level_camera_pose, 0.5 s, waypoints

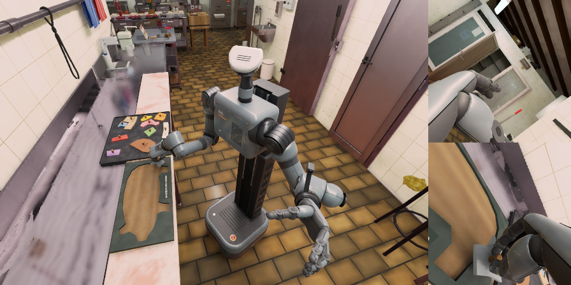R -321 806 780, -13 91 39, -98 -6 -20, 7, tips 16 35 124, 25 59 125, 6 58 124, -13 42 57. L 161 438 189, -88 -17 -44, -46 12 88, 96, tips 17 13 122, 29 -106 123, 6 -107 125, -18 -107 121. Base. Camera 874, -1 66 75, 100 1 0
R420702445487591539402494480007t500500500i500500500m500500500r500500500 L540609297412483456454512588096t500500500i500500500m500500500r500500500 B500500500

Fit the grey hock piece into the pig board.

R420702442474591531416495446000t501511497i499494498m500497499r500501499
